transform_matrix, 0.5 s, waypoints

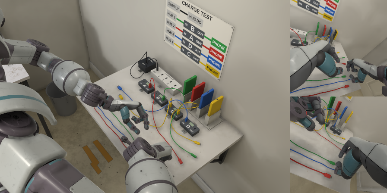R 464 -270 854, 0 0 -100, 100 -3 0, 8, tips 24 38 133, 26 78 135, 9 55 93. L 470 -136 955, -4 -84 -54, -100 2 5, 11, tips 21 -36 153, 23 -80 155, 9 -54 93. Base. Camera 73 -696 1882, 41 55 -73, 80 -60 0
right matrix: 0.027 1.000 -0.002 0.464 1.000 -0.027 0.002 -0.270 0.002 -0.003 -1.000 0.854; gripper: 0.008; thumb: 0.024 0.038 0.133; index: 0.026 0.078 0.135; middle: 0.009 0.055 0.093
left matrix: 0.032 -0.999 -0.041 0.470 -0.544 0.017 -0.839 -0.136 0.838 0.049 -0.543 0.955; gripper: 0.011; thumb: 0.021 -0.036 0.153; index: 0.023 -0.080 0.155; middle: 0.009 -0.054 0.093
base: 0.000 0.000 0.000

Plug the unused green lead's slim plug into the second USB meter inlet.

right matrix: 0.019 1.000 -0.001 0.465 1.000 -0.019 0.004 -0.270 0.004 -0.001 -1.000 0.802; middle: 0.008 0.055 0.093
left matrix: 0.037 -0.999 -0.031 0.469 -0.552 0.005 -0.834 -0.155 0.833 0.048 -0.552 0.924; index: 0.023 -0.081 0.155
